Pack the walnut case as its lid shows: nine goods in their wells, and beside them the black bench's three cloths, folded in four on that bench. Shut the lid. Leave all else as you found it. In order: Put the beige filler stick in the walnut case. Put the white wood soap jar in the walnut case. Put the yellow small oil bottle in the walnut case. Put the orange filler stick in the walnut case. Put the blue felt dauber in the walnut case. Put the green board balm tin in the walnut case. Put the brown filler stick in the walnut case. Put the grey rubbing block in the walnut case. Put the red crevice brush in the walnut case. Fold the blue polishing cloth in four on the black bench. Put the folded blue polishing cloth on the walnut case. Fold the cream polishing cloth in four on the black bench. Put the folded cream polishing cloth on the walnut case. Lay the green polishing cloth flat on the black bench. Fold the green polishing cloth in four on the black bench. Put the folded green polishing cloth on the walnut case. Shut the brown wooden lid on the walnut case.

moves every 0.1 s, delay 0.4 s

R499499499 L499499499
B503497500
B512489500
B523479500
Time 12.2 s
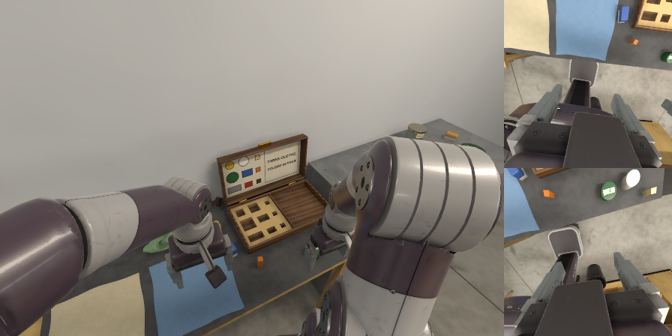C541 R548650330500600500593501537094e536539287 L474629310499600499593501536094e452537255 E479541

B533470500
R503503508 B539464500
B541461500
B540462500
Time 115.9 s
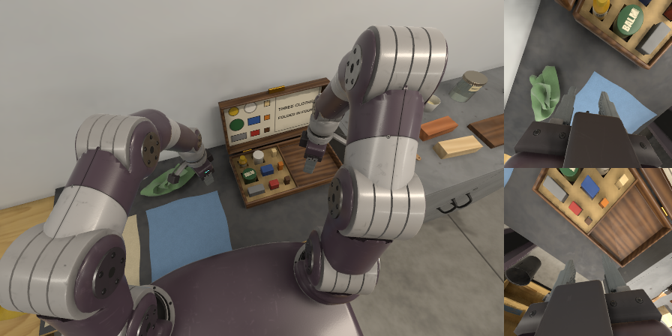C557 R540660355501600499526500597051e538546315 L456679353503600509560505420045e450569303 E486557

R457513512501484501500 L480498499497511502497
R458513512501484501500 L486498499498508501500
R459513511500485501500 L493499499
R462512510500486501503 L498499499500501501500
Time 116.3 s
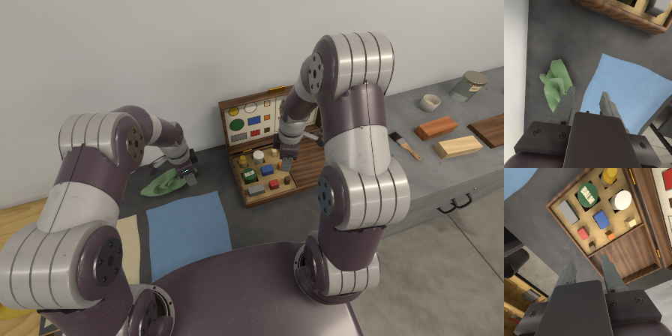C557 R525666360501600499505501600048e531551320 L445678353502600503542502409049e446569304 E486557

R471509507501489501500 L500499499
R479506505501491501495
R489503502
hold
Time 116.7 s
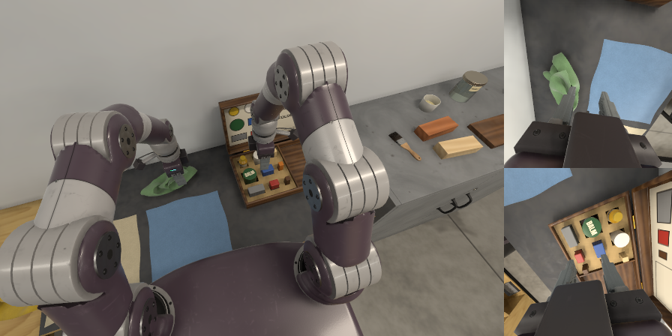C557 R505673365501600499480501598051e518560327 L439678353501600500531500405046e443570305 E486557

hold
hold
hold
hold
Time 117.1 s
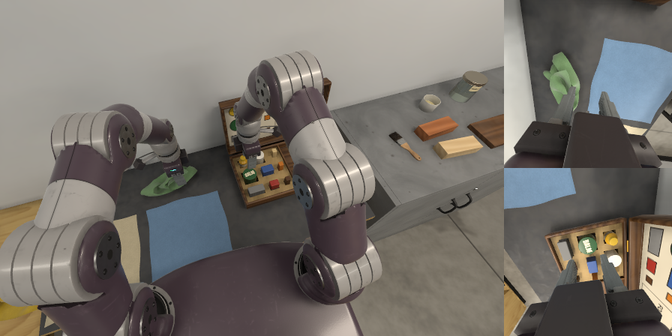C557 R497675367501600500469501595046e515562328 L439678353500600500531500405046e443570305 E486557

hold
hold
L501499499
L502499499
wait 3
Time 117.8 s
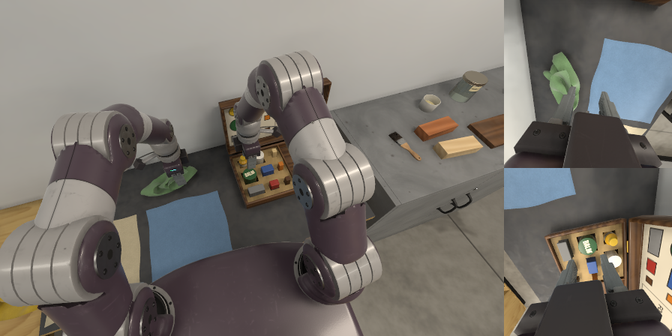C557 R497676367500600500469500595046e514562328 L439678353500600500531500405046e443570305 E486557

B498502500
B491510500
B481521500
B471530500
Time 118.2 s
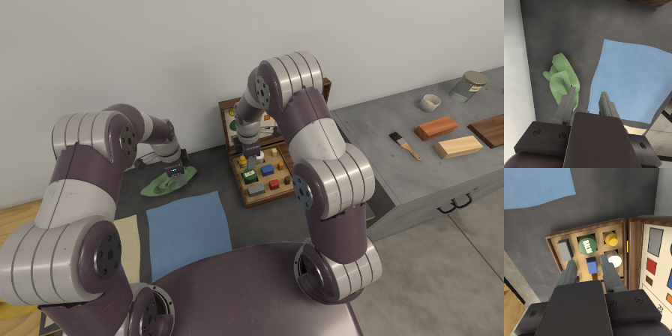C557 R497676367500600500469500595046e514562328 L439678353500600500531500405046e443570305 E486557

R495496494 B465537500
B461541500
B460543500
B463540500
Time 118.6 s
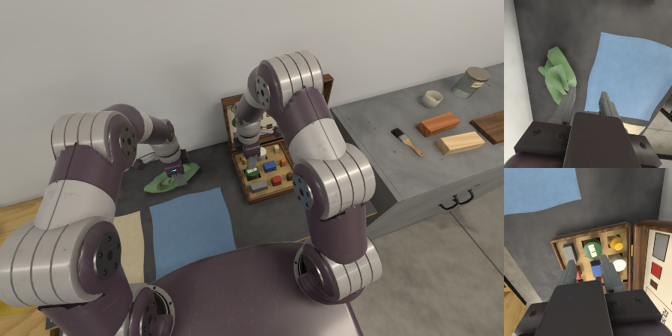C558 R496676366500600499469501595046e514562327 L438678351500600499531499405046e443570304 E486557

B466536500
B473528500
B483518500
B493508500
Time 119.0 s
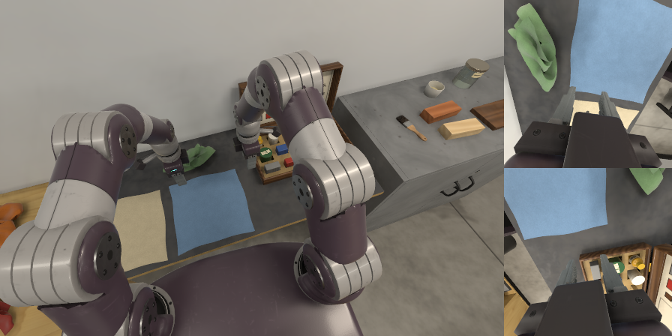C557 R497675368500600500469500595046e517562331 L439678353500600500531500405046e445570308 E486557

hold
L502501503
hold
hold
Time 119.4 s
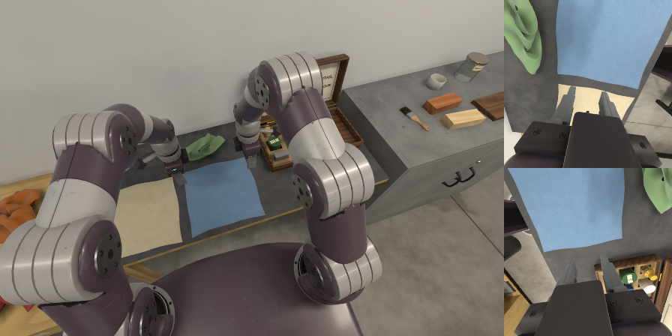C557 R498675369501600500469500595046e516562331 L440678354500600500531500405046e445570308 E486557

hold
E508502
E528506
E549510
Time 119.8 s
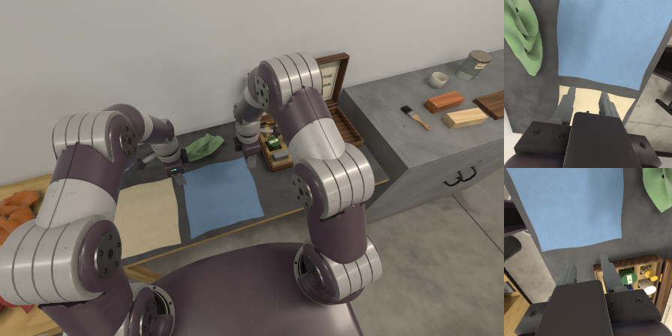C557 R497676367500600500469500595046e514562327 L439678352500600500531500405046e443570304 E486557

E558512
R500499499 L500499499 E545509
hold
hold
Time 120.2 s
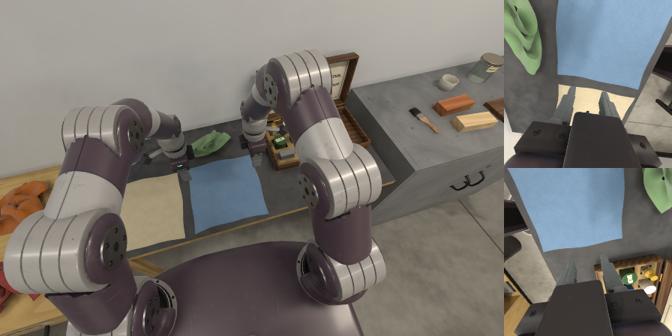C558 R505675368500600500475500597046e520562327 L447678357500600500525500403046e448570309 E489558

hold
hold
hold
hold
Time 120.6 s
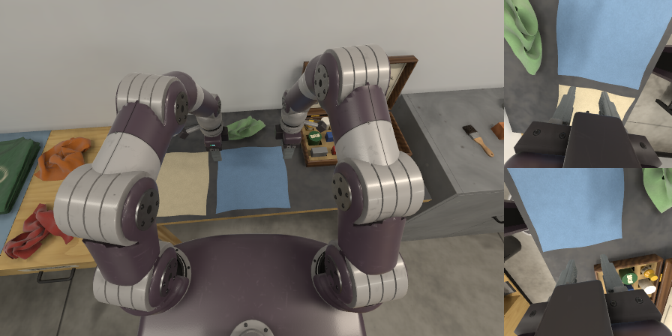C560 R530675365500600500494500600046e537561322 L470677365500600500507500400046e463569318 E500560

R499506505 L499505503
R497514511 L499512508
R495521519 L499518514
R494526524 L499522518
R494529526 L498525520
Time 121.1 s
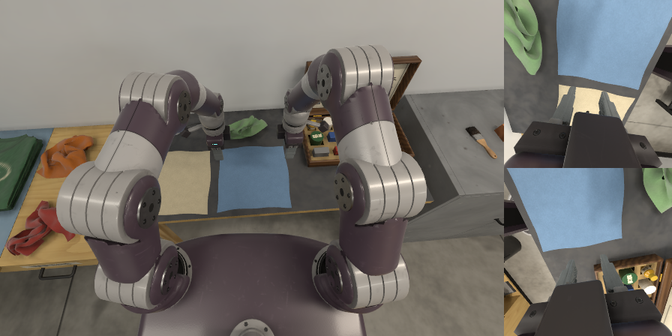C560 R531675365500600500494500600046e538561322 L471678365500600500506500400046e463569318 E500560

R494530525 L498525519
R495529522 L498525516
R496527517502500500500 L499524513
R497525511 L500524508
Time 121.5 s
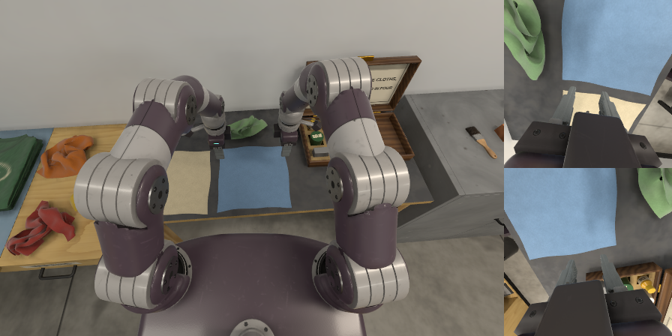C560 R529685374500600499494501600046e536571329 L470686372500600499506499400046e463577323 E500560

R499524506 L500523504
R500520502 L500519502
R500515500 L500515500
R500509499 L500509499
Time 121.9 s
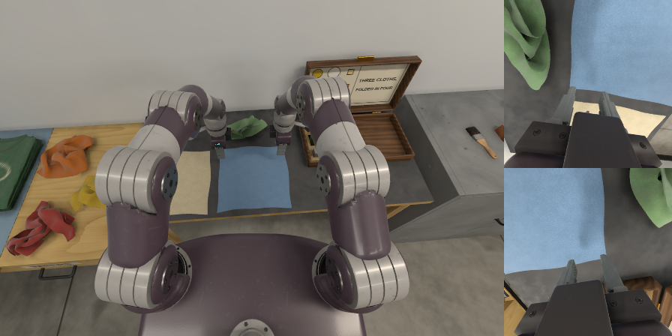C560 R526699383501600499494501600046e534590336 L470699379500600499506499400046e463592330 E500560

R500506499 L500506498
R500504499 L500505499
R500504499 L500504499
hold
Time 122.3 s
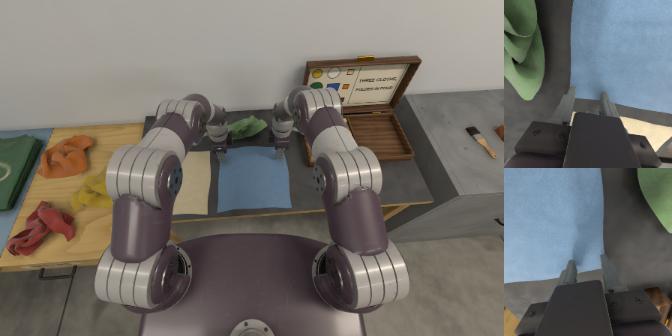C560 R526707384501600500494500600046e534596338 L470706380500600499506499400046e463598332 E500560

L500501499
hold
hold
R500500498500500500493 L500501498500500500494
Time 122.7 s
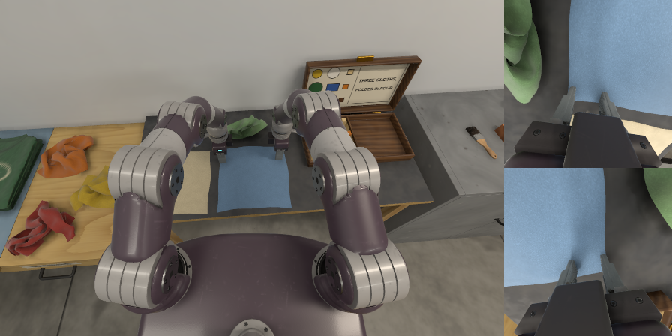C560 R526709384500600500494500600046e534598338 L470708380500600500506500400046e463599333 E500560

R500500497500500500490 L500501497501500500490
R500499496 L500501496
R500500496500500500493 L500501495500500500494
R500500496 L500501494
R501499496500500500495 L500501495500500500495
R501499496 L500500495
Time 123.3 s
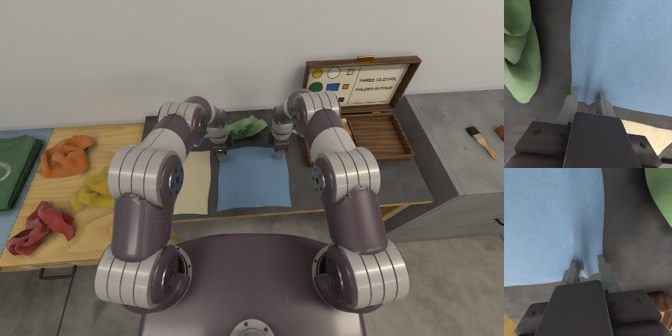C560 R526709384500600500494500600036e534597338 L470708380500600500506500400036e463599332 E500560

R500500496500500500495 L500500495500500500495
R500500496 L500501495
R500500496500500500495 L500501495500500500495
R500500496 L500501495
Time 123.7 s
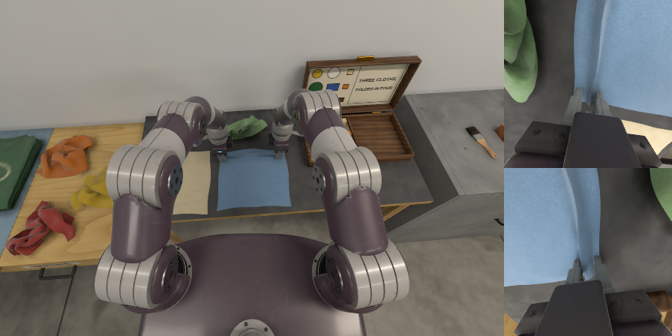C560 R526709382500600500494500600024e534596338 L470708378500600500506500400024e463598332 E500560

R500500496500500500495 L500501495500500500495
R500500496 L500501495
R501500496500500500495 L500500496500500500497
R501500496 L500501495
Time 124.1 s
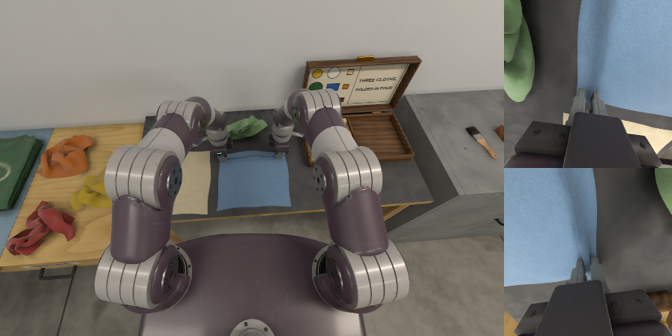C560 R526709381500600500494500600014e534596338 L470708377500600500506500400014e463597331 E500560

R500500496 L501501496500500500504
hold
L500501497
L499501497499500500495
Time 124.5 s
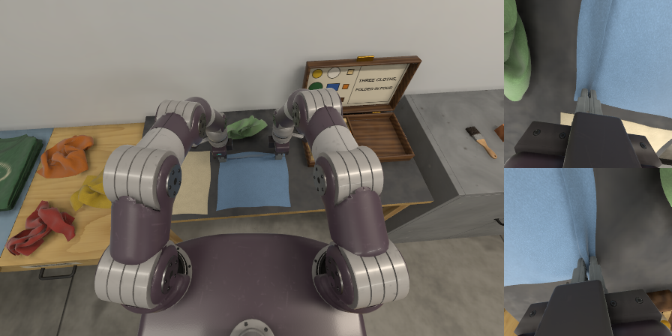C560 R527709380500600500494500600010e534595337 L470708376500600500506500400003e464597331 E500560

hold
R500500498
hold
hold
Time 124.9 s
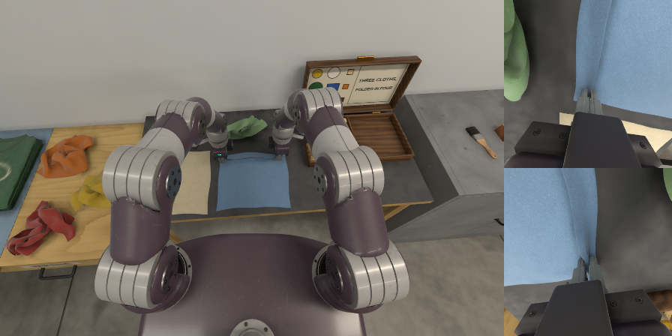C560 R527709379500600501494499600010e534594337 L470708375500600501506501400004e464596331 E500560

hold
hold
hold
hold
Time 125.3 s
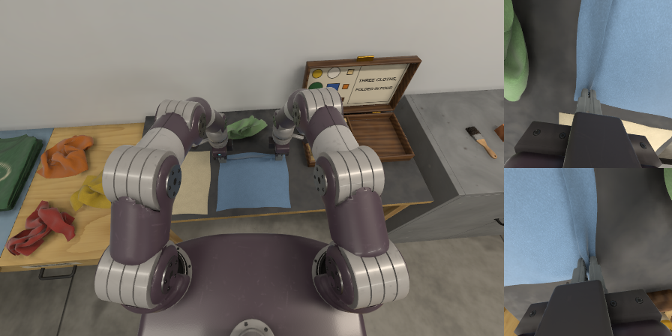C560 R526709379500600501494499600010e534594337 L470708375500600500506500400002e464596331 E500560

hold
R500494497 L500495496
R499489494 L499490494
R499486493 L499486494501500500500
R499486491501500500500 L499485492
R500485490502500500500 L500485489501500500500
R500484488502500500500 L501484488503500499500
R500483485504500501500 L501483486505500499500
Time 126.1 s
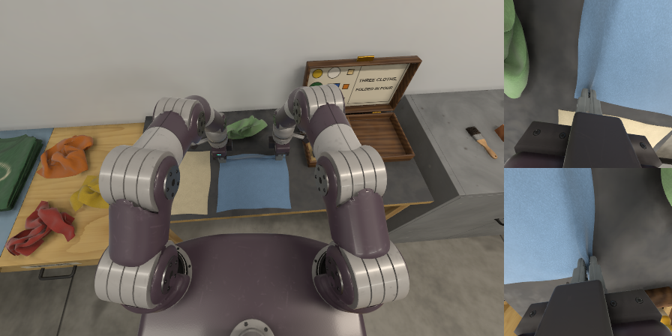C560 R526705377500600501494499600010e534590335 L470704373500600501506501400002e463592329 E500560

R501483484506500501500 L501483484506500499500
R501484482507500501500 L501484482507500499500
R501486481508500502500 L501486481508500498500
R501488480509500502500 L501488480509500498500
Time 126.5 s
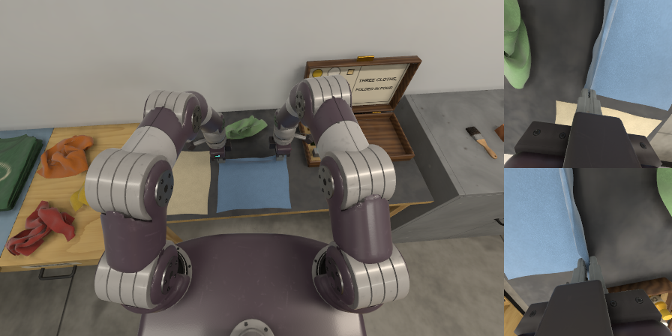C560 R526699373500600504494496600010e534584333 L470698369501600504506504400002e463586326 E500560

R502490480510500502500 L502490479510500498500
R502494479511500502500e503495489 L502493479510500497500e498492475
R501497479510500502500 L501496479510500497500
R500500482509501500500 L500500482509500498500
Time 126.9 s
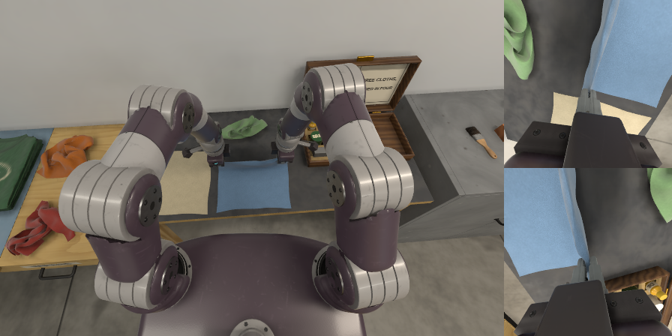C560 R527692365497598518494482598010e534571326 L470692361503598518507518402002e463574316 E500560

R499502486507500501500 L500502486507500498500
R496504487506499503500e500503500 L502503489506500498500e497507481
R499504488506499502500 L502504489506501498500e498505487
R503506486507500501500 L501506485507501498500e500503495
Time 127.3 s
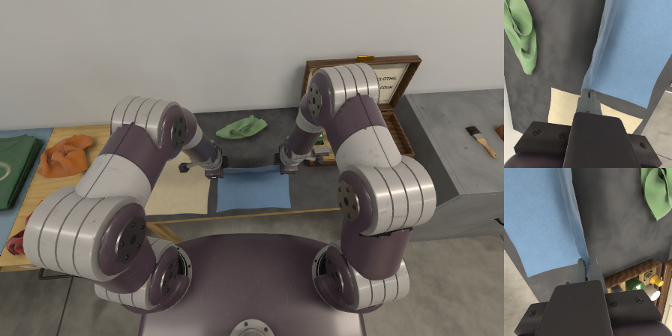C560 R527690358495595531495469595010e535568321 L471689353506595531507531405002e462572307 E500560

R503509483508500502500 L502508482508500497500e502504500
R502511482508500502500 L501510482508500497500e503508504
R501512483508500502500 L501511484507500497500e504511507
R500512485506500502500 L501512485506500498500
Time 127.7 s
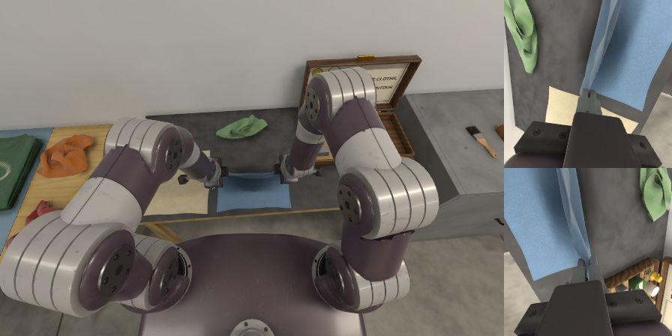C560 R528692351492591541496458591010e534570319 L471692347509591541508541409002e461574299 E500560

R500512486505500502500 L501512486505500498500e505514509
R501511488504500501500 L501511487504501498500
R501512488503500501500 L501512488503501499500e505514512
R500511489502500501500 L501511488503500499500
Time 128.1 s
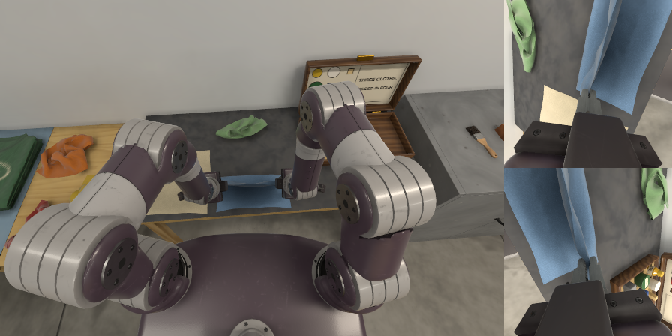C560 R528697345489585551497448586010e533578320 L472696340513585550510550414002e462578301 E500560

R500509491502500501500 L500509490502500499500e505513510
R500505494 L500505494e502508508
Le501503503
hold
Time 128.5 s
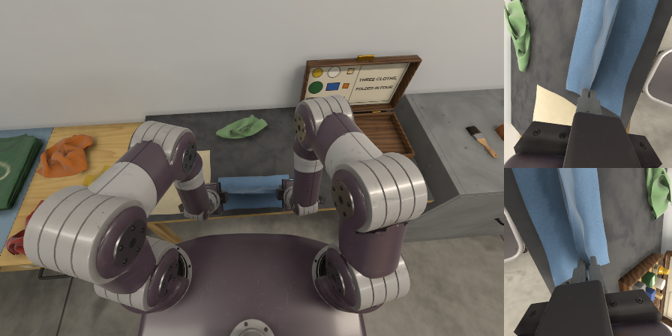C560 R528702340488583555498445583010e532584321 L472701336514583554510553416002e464583304 E500560

hold
hold
R501500498497500499508 L500500498497500501515
R501500496493500499514 L500500496494500502512
R500500494490500498510 L500500494491500502500
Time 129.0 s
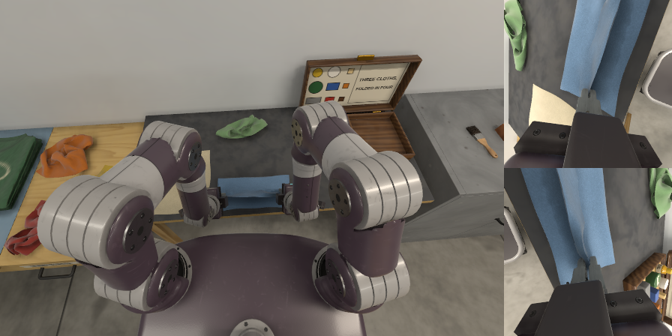C560 R528704339488582556498443582010e531588321 L472703334515582555510554416002e465586307 E500560

R501501492487500497506 L501500492488500503525
R501500491485500497500 L501501490486500504500
R501500491485500497510 L501501489485500504520
R501500491487499497500 L500500490486500503500
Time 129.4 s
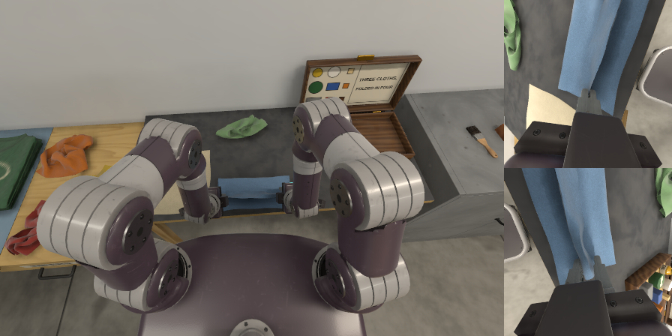C560 R529704338489586550498449586024e532586322 L472703333514586550510549413002e466585307 E500560

R501500491489499497500 L500500490489500503500
R500500489491500497500 L500500487491500502500
R500500485493500498500 L501500484493500501500
R501500483495500499500 L501500483495500501500
